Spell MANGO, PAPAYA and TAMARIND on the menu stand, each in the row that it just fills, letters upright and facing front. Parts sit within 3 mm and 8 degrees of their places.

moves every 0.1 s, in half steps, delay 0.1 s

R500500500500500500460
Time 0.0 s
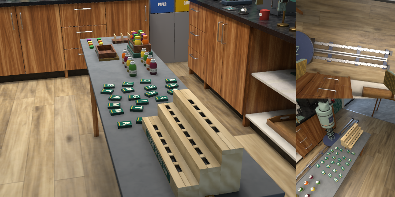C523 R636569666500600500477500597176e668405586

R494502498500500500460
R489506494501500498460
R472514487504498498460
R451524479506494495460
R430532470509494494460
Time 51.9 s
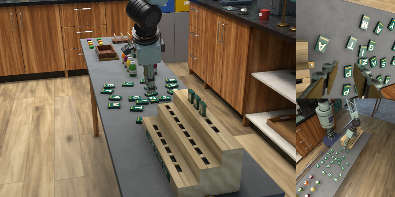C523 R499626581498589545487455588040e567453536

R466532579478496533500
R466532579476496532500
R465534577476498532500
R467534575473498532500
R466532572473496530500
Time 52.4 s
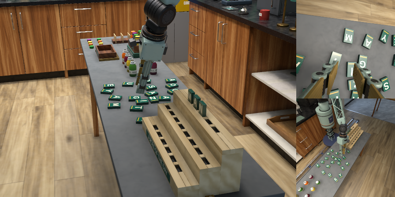C523 R491634601475592529495469595040e570455557

R466530572472496527500
R463528570474496525500
R464526565473496522500
R472522554478496519500
R480516540482496517500
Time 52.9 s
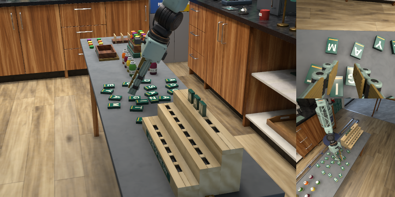C523 R481644620453588505498493600040e574469587

R488510523489498512500
R492506514494498508500
R496504505
hold
hold
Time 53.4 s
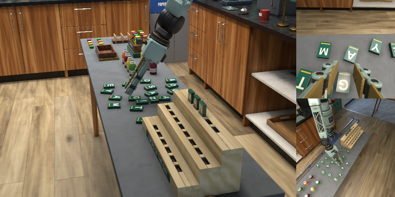C523 R479646625447585498496500600040e575474593

hold
R500504500500502500510
R500510500
R500518500
R500524500
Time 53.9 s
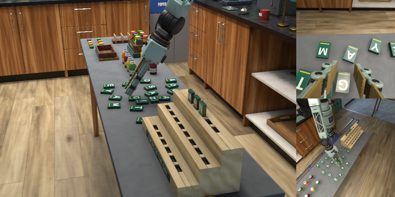C523 R479648625447585498497500600050e575475593

R500526500
R500524500
R500516500
R500508500
hold
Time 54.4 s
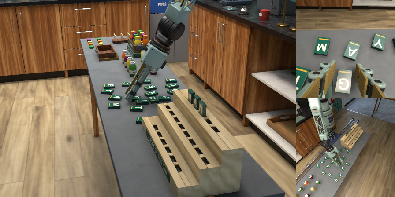C523 R479654625447585498496500600050e573479595

hold
hold
R500500500500500500460
R500500500500500500460
R500500500500500500460
R500500500500500500460
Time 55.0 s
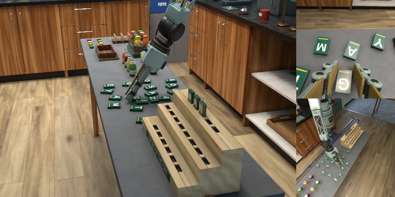C523 R479654625447585498497500600035e573479595

hold
hold
R499498502
R500492503
R500490510
R499492522
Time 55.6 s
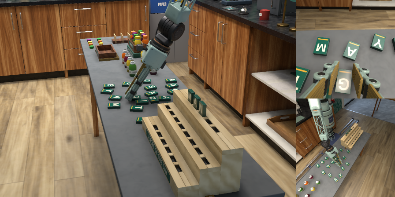C523 R479652626447585498497500600034e574479595

R498498529
R500504527
R498506519
R498508509
R500504503
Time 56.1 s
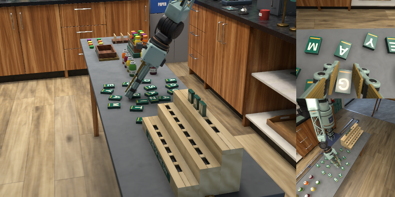C523 R479653631447585498496500600034e575481598

hold
hold
R500502500500500500515
hold
hold
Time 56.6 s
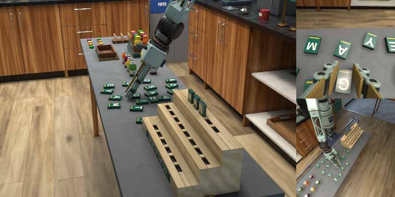C523 R479654631447585498497500600040e575481598

hold
hold
R504498501
R512496501
R524494501
R532496501
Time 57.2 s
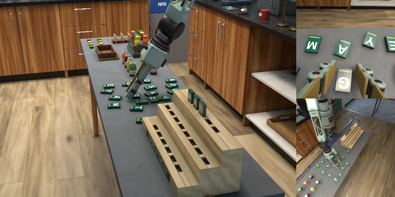C523 R481653631447585498497500600050e576480599

R532500501
R527504500
R518506499
R508504499
R503504500
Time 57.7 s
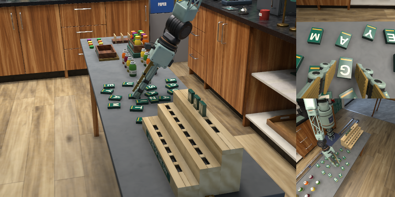C523 R487653632446584498497500600050e578478601

hold
hold
hold
R500500500500500500460
R500500500500500500460
R500500500500500500460
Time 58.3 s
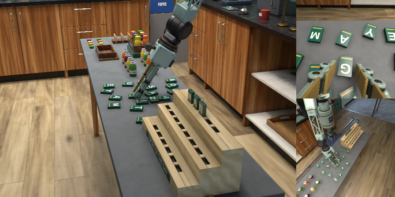C523 R488654632447585498497500600049e578478601

R500500500500500500460
R500500500500500500490
R500500500500500500490
R500498500500500500490
R500492500
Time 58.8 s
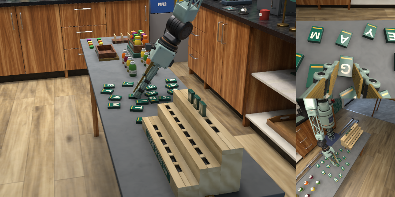C523 R488654632447585498496500600034e578478601

R500480497501500498500
R502460487504500495500
R505446469508502493500
R510444443515502486500
R513454420520502480500
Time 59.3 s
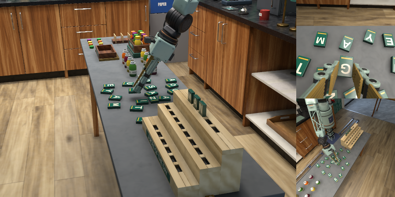C523 R489643626450587503497494600034e579466591

R514462408524502475500
R519468404526500475500
R523474402525500474500
R523474402524500475500
R536482395522500471500
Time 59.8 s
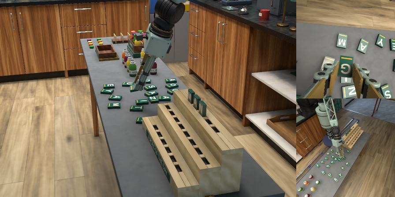C523 R493634601469592523494474596034e574453561

R517468403523498472500
R526476402520500473500
R524472404519500472500
R524470404517502470500
R526472402515504469500
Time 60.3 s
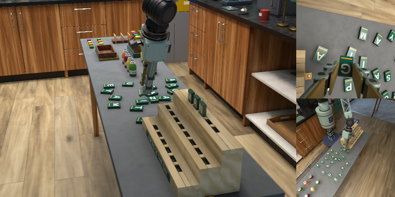C523 R499625575490591540485459590034e570448532

R527472403513504470500
R529472404510504470500
R532474404507506468500
R533476405504508468500
R535476406502510467500
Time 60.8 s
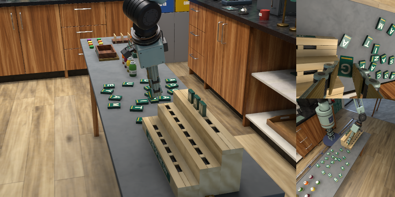C523 R506618551513587548478456587034e567450514

R538476409498510466500
R540480410496510465500
R542480414493512465500
R541482418492512464500
R541484421487512463500
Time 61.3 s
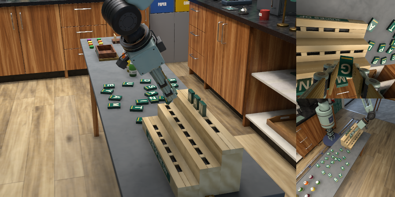C523 R518611525544579543472466590034e562459498

R543488425487512463500
R544488431486512465500
R546490432485512464500
R545494436485512464500
R545498443485510464500
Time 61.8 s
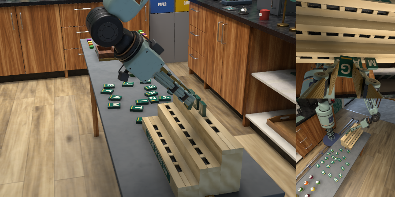C523 R530608506569566529473486595034e556470494

R544502451485510466500
R539514464488508476500
R531522478492506484500
R522522491496504489500
R510516497
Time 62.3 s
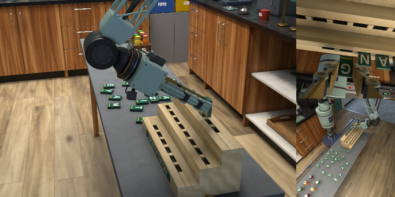C523 R539611497582553521476500597034e551481492

hold
hold
hold
R500504500
R500508500
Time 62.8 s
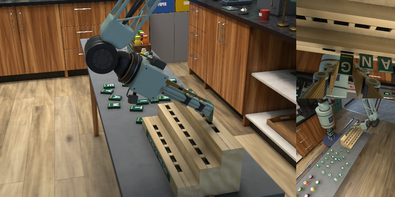C523 R540612497582553520476500597034e550482493

R500510500502500501500
R500510500
R500508500
R500508500
R500510500
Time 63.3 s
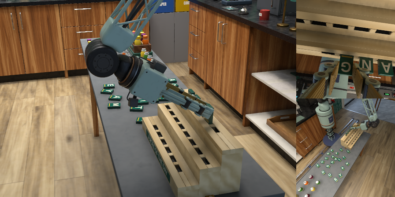C523 R540615497582553520476499597035e550483492

R500512500
R500510500
R500508500
R500508500
R500510500
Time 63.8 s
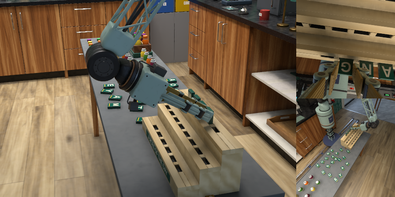C523 R540617497582553520476499597034e549485492

hold
R500508500
R500508500
hold
hold
R500500500500500500500
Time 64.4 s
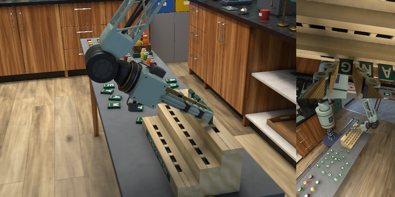C523 R540617497583552520476500597034e548486492

hold
hold
R500500500
R500500500500500500510
R500500500500500500505
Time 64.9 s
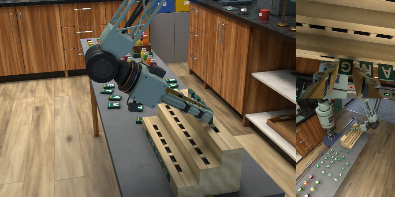C523 R540617497583552520476500597034e548486492

hold
hold
R496500499
R490502497500500503500
R478496496
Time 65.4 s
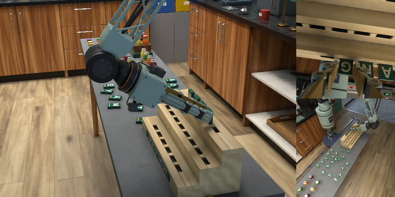C523 R539617497583552520476500597040e548486492

R458480499498502503500
R449472515490504503500
R457474551480510507500
R469482579472514511500
R475486594468514513500
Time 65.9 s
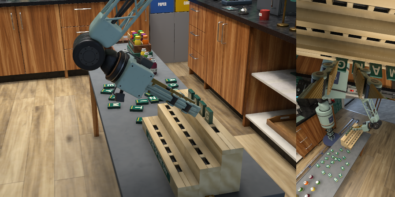C523 R529613501581557514479506598040e548486499

R476488592468514516500
R480490594470514520500
R481492596472512521500
R481494596473510522500
R484498595476510525500
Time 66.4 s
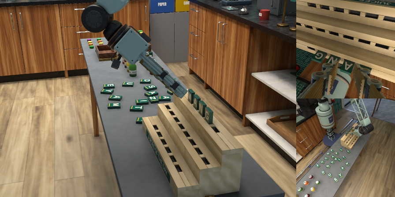C523 R523610527572568485489532594040e552476530

R488498596477510528500
R490500597478508529500
R489504599480508530500
R492506598482508531500
R495510601485506531500
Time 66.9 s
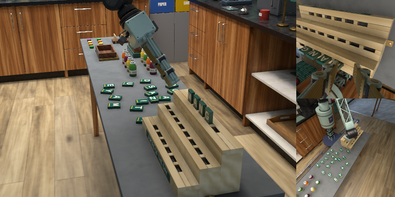C523 R519610556549578461486551585040e564467563

R498512600486506532500
R499514602489506534500
R501516603492506534500
R504522602495506534500
R505526604498504533500
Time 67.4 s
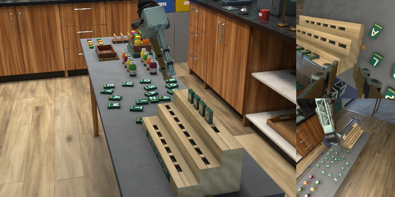C523 R518614584522583449474556579040e577465586

R507526605499504534500
R508530603502504534500
R511534603506504532500
R512536601509504532500
R513538600512502531500
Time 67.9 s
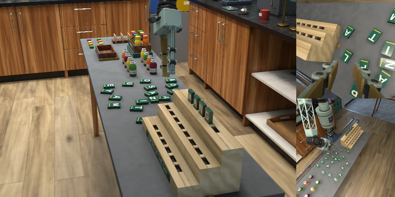C523 R521622612495585448460546579040e590466606

R515540601514502528500
R518542600517502528500
R519546599519500524500
R520546597520500523500
R518546596522500521500
